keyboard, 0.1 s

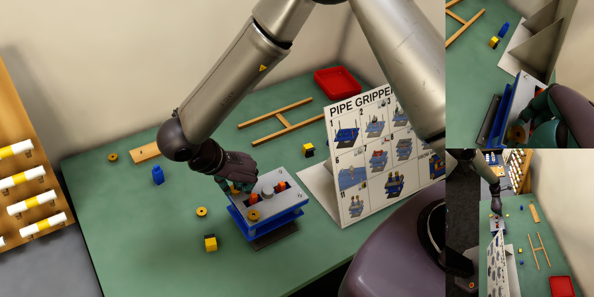R 28 682 517, 0 100 0, 94 0 34, 8, tips 14 31 124, 16 62 125, 7 45 63, -10 43 56, -22 42 51. Camera 807, 0 73 68, 100 0 0

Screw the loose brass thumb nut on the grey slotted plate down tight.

> e2 x8
